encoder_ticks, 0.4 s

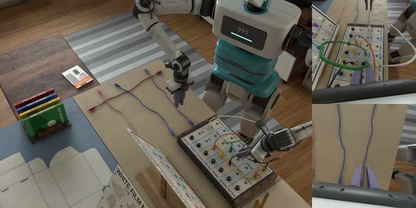R joints 102 37 -126 121 -97 61 12, 356 -159 60, 0 0 -100, -94 33 0, 17. L joints 70 62 -81 95 108 -68 -68, 458 231 102, -3 -50 -86, -100 5 0, 11. Torso joints 383. Base. Camera 1320 452 1325, -53 -41 -75, -62 79 0
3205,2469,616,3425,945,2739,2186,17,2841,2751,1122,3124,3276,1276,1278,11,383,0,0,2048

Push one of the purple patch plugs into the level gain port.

3205,2469,616,3425,946,2738,2185,17,2828,2745,1119,3116,3270,1289,1270,0,383,0,0,2048
